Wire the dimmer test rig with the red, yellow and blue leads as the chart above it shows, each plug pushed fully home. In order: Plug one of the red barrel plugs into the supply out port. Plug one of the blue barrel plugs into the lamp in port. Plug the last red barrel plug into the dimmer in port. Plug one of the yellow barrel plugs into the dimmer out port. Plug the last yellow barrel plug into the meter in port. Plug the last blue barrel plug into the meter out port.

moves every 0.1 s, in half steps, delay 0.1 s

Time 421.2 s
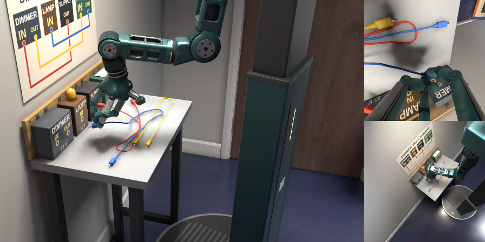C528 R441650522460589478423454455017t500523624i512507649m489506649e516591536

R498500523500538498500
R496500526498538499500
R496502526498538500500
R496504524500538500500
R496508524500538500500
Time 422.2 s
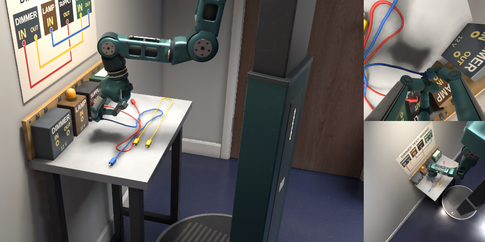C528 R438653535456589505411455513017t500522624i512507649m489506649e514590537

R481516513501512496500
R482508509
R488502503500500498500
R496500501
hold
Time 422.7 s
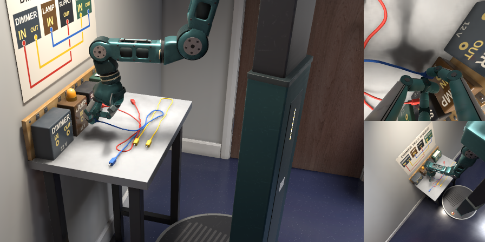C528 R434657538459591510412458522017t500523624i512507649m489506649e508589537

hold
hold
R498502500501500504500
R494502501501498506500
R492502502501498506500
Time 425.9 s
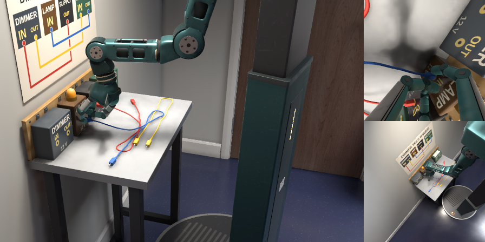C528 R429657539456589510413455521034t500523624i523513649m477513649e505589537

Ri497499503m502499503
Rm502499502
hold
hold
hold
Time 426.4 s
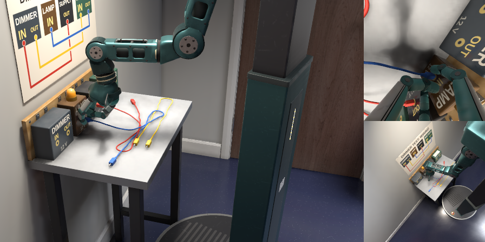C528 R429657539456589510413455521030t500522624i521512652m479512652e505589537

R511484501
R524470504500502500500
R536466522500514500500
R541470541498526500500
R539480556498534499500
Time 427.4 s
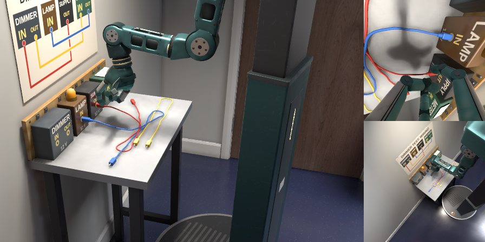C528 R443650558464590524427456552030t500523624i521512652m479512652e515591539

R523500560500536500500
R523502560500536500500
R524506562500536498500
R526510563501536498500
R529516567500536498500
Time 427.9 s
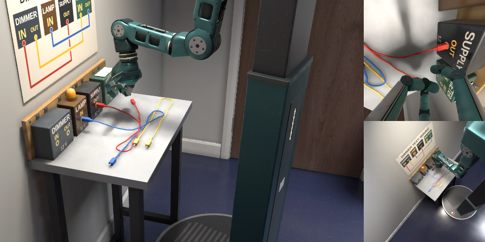C528 R450651576475590535449457575030t500523624i521512652m479512652e515590542

R531522566500534498500
R530524561500526500500
R525524549502516500500
R517518535502508500500
R512512522
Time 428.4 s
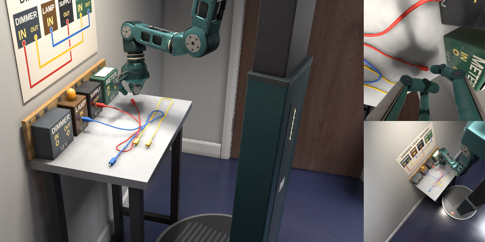C528 R457656589483591539465458584030t500523624i521512652m479512652e515590544

hold
hold
hold
R502510501
R502518501
R502526501500502500500
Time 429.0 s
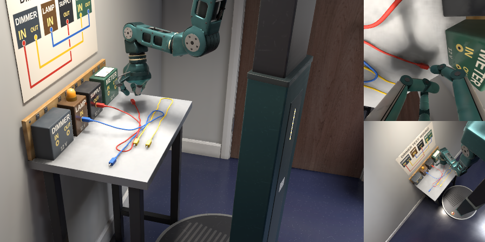C528 R458658591483591539465458584030t500523624i521512652m479512652e514590545

R500528502
R500526502
R500522500
R500516500
R500512500
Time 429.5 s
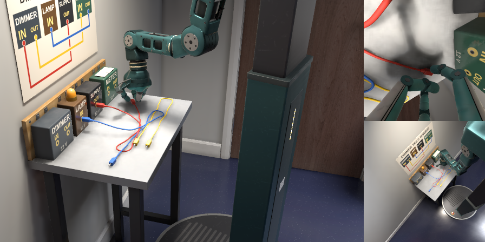C528 R458664592484591539466458584030t500523624i521512652m479512652e513590546

hold
hold
hold
hold
Ri492495500m509495500
Ri483490492m517490492
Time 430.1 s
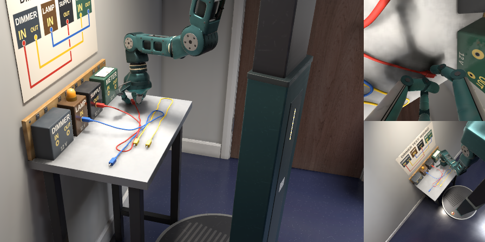C528 R458666592484591539466458584030t500523624i520512652m479512652e513590546

Ri482490490m518490490
Ri483490489m517490489
Ri483490489m517490489
Ri483490488m517490488
hold
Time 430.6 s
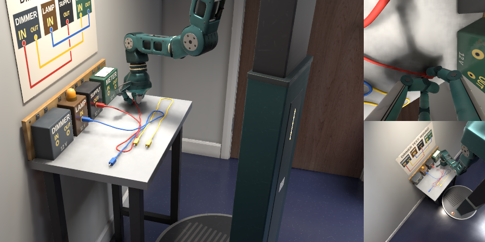C528 R458666592484591539466458584017t500522624i512507649m488507649e513590546

hold
Rm516491489
hold
hold
hold
R498486490
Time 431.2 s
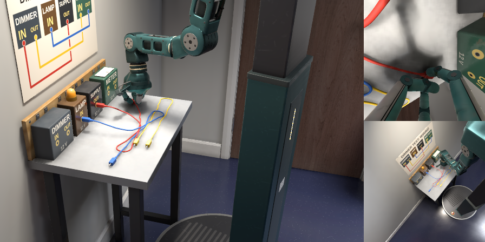C528 R458666592484591539466458584017t500523624i512507649m488507649e513590546

R495472479
R490454461500492498500
R488444443500484498500
R480444422500476500500
R474456405500470500500
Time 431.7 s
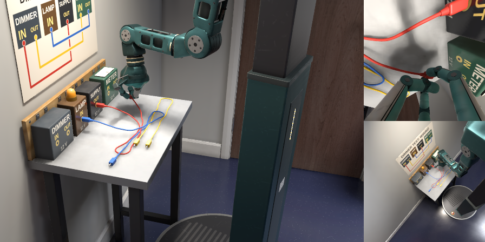C528 R456656582482591538460458581017t500523624i512507649m488507649e516590543

R468472397500466500500
R465486393498466500500
R464492391498464500500
R464492391498462500500
R466494391498462500500
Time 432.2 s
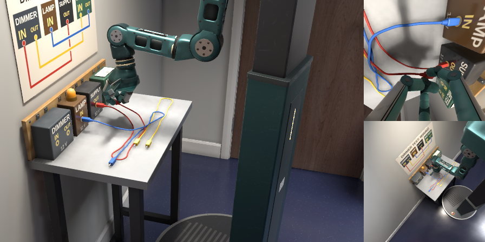C528 R447650555471591531437458565017t500523624i512507649m488507649e518591538

R466496391498464500500
R466500391500464500500
R467502393500464500500
R467504393498464499500
R465506393498466499500
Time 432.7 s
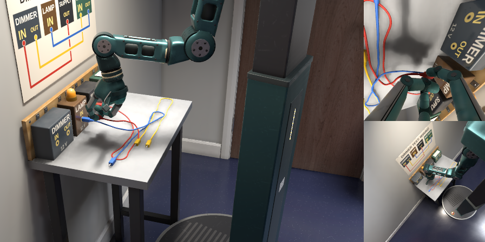C528 R438650527463590521420457541017t500522624i512507649m488507649e512590535

R461512394498468500500
R460520399498472500500
R459526420498482499500
R461526444498492499500
R468520471
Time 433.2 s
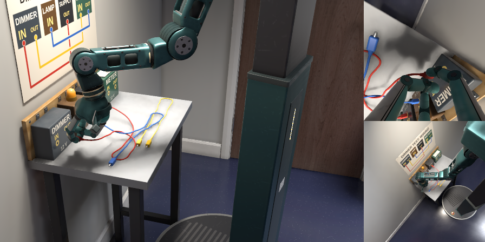C528 R428654502460591511412458522017t500523624i512507649m488507649e498586526

R479510489
R487502499
hold
hold
hold
hold
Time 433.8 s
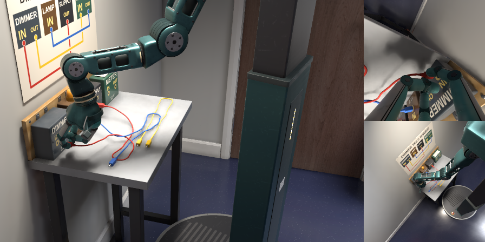C528 R424656499460591510412458522017t500523624i512507649m488507649e491583523

hold
R498504500501500506500
R494506501503502512500
R494506501503502512500
R490502502502500508500
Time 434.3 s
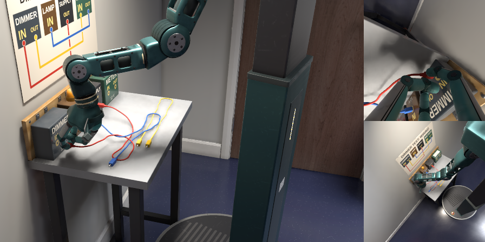C528 R423657500455588512415453522017t500523624i512507649m488507649e493584523

R488500503
R484500504
R483500504
R481500505
R479500505
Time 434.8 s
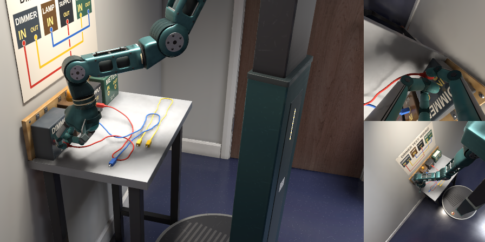C528 R421658500454588512415452522016t500522624i512507649m488507649e491583522

R476500504
R472500505
R470500505
R470500505
hold
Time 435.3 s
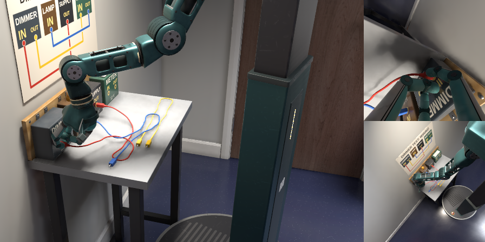C528 R419658501454588512415453522017t500523624i511507648m488507648e488581522

hold
hold
R488500503
R496500501
R502500500
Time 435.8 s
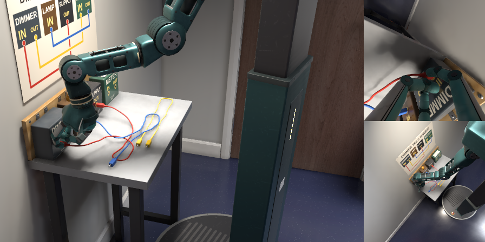C528 R419657501454588512415452522017t500523624i511507648m488507648e489582522

R506500499
R506500499
hold
hold
Ri500500497m500500498
R506500499i508505498m492505498
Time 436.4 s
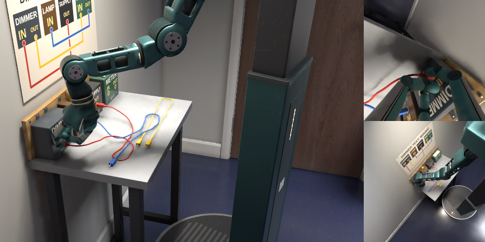C528 R419657501453588512415452522017t500523624i512507648m488507648e490582522

Ri508505498m492505498
R502500500i508505498m492505498
Ri508505502m493504502
Ri503502504m498501504
Ri498499503m503498503
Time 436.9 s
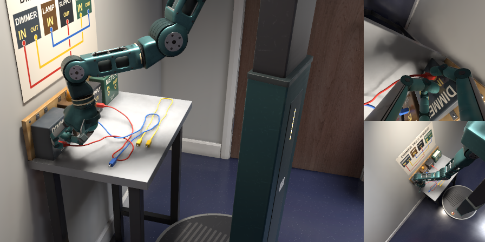C528 R420657500454588512415452522033t500522624i522513647m477513647e491582522

Ri496498503m503498503
Ri498499503m502499503
hold
hold
hold
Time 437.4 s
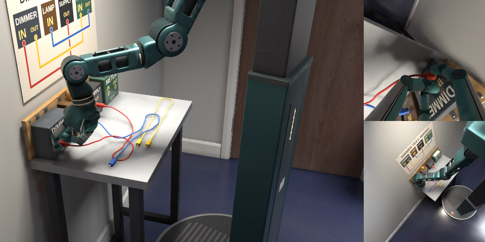C528 R420657500454588512415452522030t500523624i521512652m479512652e491582522

R515484500
R529470501
R545468505500492500500
R550472512500482500500
R548480519502470500500
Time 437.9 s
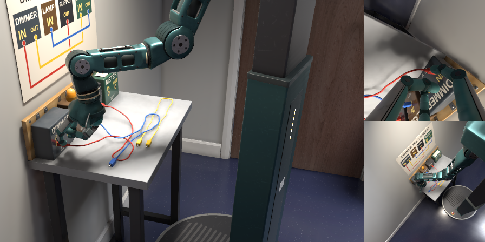C528 R426652501453588510414452519030t500523624i521512652m480512653e500587526

R541488523501464498500
R535496522501462498500
R532500521501460498500
R530500521502460500500
R528500522502460500500
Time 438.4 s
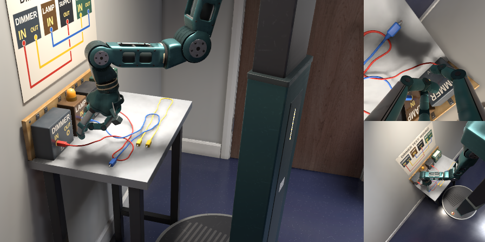C528 R436650506454588495412453489030t500522624i521512652m480512653e510590531

R528500522501462498500
R528500522501462498500
R526500520502460500500
R524500521502460500500
R524500521501460498500
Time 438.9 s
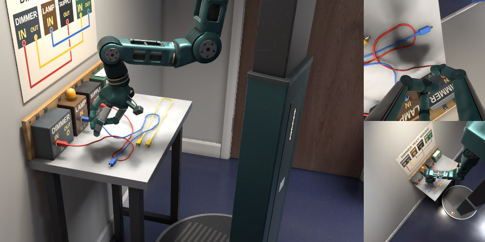C528 R444650511459589480421454459030t500523624i521512652m480512653e517591535

R526500520501460498500
R525500518502460500500
R525500518502462500500
R525502518502462500500
R523504519501460498500
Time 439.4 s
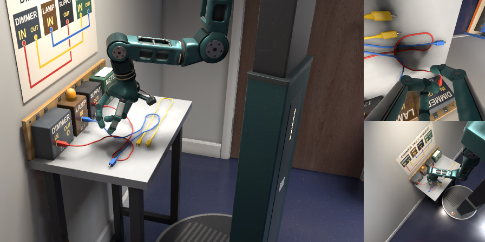C528 R450650516469590468440456433030t500523624i521512652m480512653e523591537

R525504518501460498500
R525504518502460500500
R527508518502460500500
R528510520501462498500
R530510519501462498500
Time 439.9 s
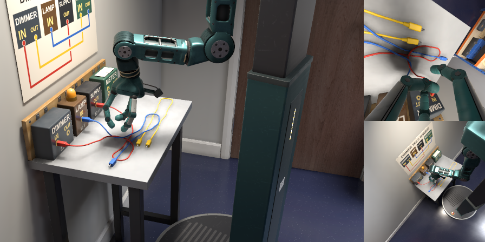C528 R458651520484590460467457416030t500523624i521512652m480512653e527591537

R534514518502464500500
R542520520500476500500
R547524523500490500500
R540520519
R526514512
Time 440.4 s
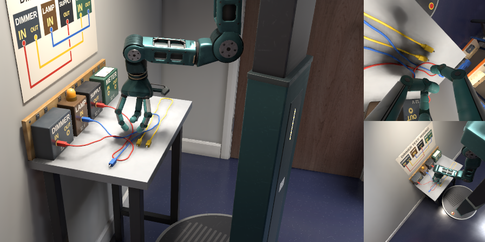C528 R467655525493591458485458411030t500522624i521512652m480512653e534591538

R512508505
hold
hold
hold
hold
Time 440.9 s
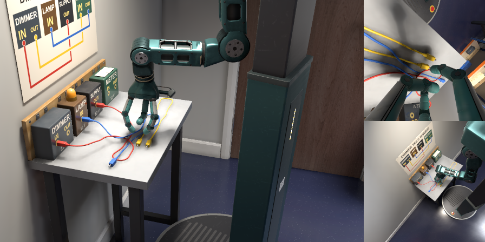C528 R470657527493591458485458411030t500523624i521512652m480512653e537590538

R502508500
R502516500
R500524500
R500528500
R500526500
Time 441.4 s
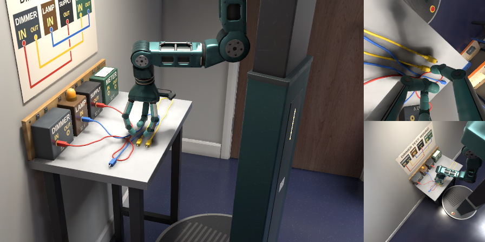C528 R470661527493591458485458411030t500523624i521512652m480512653e537590538

R500522500
R500516500
R502514501i501501502
Ri504502503
Ri502501502
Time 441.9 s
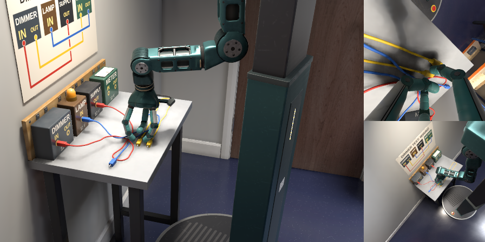C528 R470665527493591458485458411029t500522624i520511652m480512653e536590537

Ri501500500
Ri499499499
hold
Ri492495500m508495500
Ri482490491m517490491
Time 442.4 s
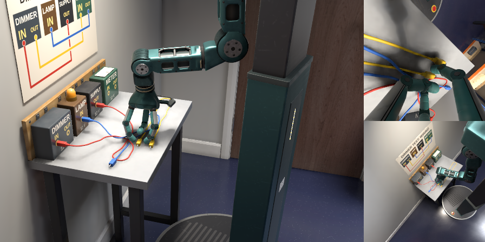C528 R471666527493591458485458411028t500522624i519511653m481511653e536590538

Ri482490490m518490490
Ri483490489m517490489
Ri483490489m517490489
Ri483490489m517490489
hold
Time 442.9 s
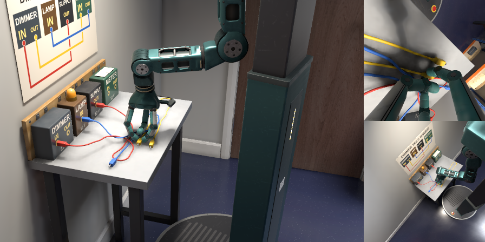C528 R471666527493591458485458411017t500523624i512507650m488507649e536590538

hold
hold
hold
R500484498
R497468495
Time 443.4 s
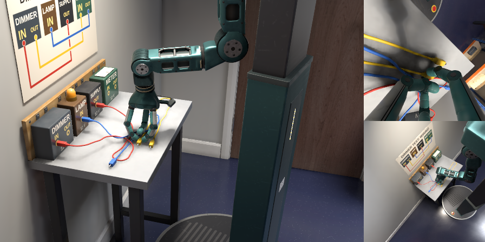C528 R470665527493591458485458411017t500523624i512507650m488507649e536590538

R491454490500506500500
R484452487500514500500
R481458488500526500500
R479470489498534500500
R477480489498538500500
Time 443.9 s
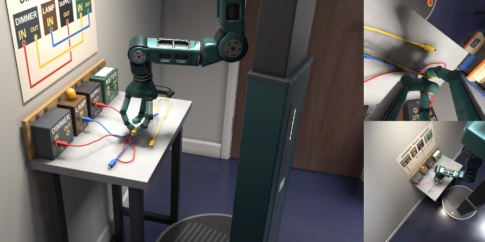C528 R467655525487591460473458413017t500522624i512507650m488507649e536591538

R477486489498540500500
R475490490498540500500
R474492488499540502500
R475496490499538502500
R477498489498538500500
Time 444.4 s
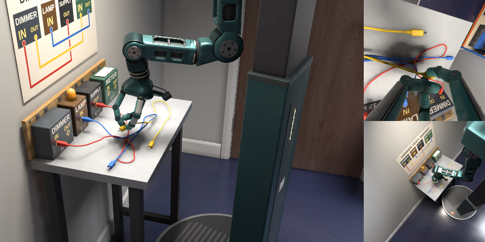C528 R460652522472590466445457429017t500523624i512507650m488507649e532591538

R475498490498538500500
R475496490498540500500
R477498489498540500500
R474498488496540501500
R474498488498538500500
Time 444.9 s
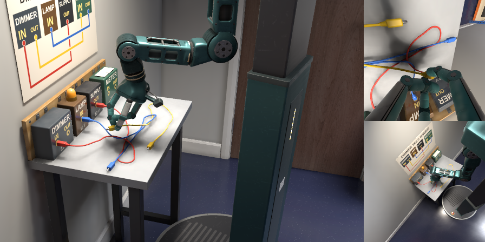C528 R454651519462589477424455453017t500523624i512507650m488507649e528591538

R474498488498538500500
R472500488498538500500
R472500488498540500500
R470500489498540500500
R470502489498540499500
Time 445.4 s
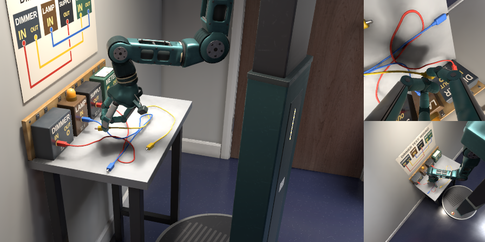C528 R447651517455589491413454482017t500522624i512507650m488507649e521591536

R468502489498538499500
R468504489498538499500
R466508490500538498500
R463512493499538496500
R456518497499526496500
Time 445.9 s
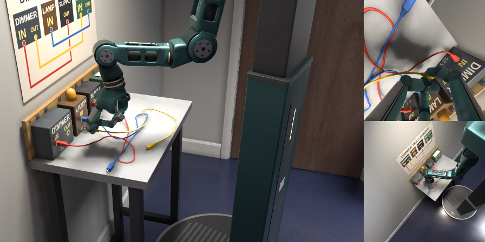C528 R437653514456590507412456517017t500522624i512507650m488507649e510590532

R451522500501512496500
R460518504
R472510505500500498500
R486504503
hold
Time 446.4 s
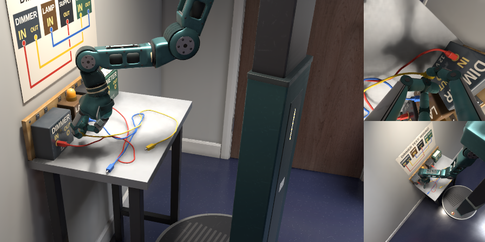C528 R428657515459591509412458522017t500523624i512507650m488507649e500587530

hold
hold
hold
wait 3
R498500500500500502500
R494502501
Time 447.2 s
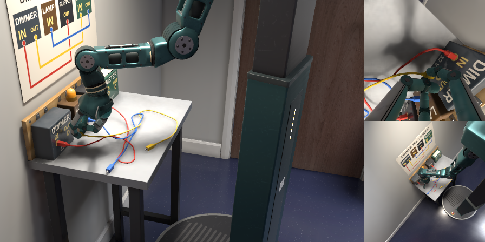C528 R428657515459591509412458522017t500523624i512507650m488507649e499587530

R492502502500502502500
R490502502500502502500
R488500503
R486500503
R484500504
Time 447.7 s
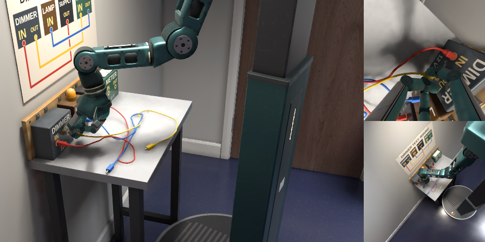C528 R426657516458590510413457522017t500523624i512507650m488507649e498586530

R483500504
R479500505
R475500506
R472500505500500502500
R470500505
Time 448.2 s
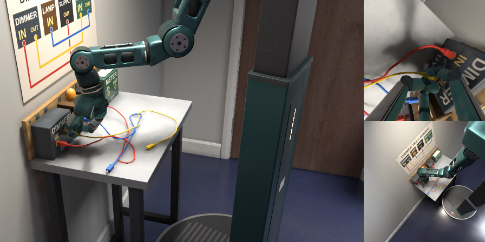C528 R425657516459591510412458522016t500522624i512507649m489507649e495585530

hold
R474500504
hold
hold
R488500501
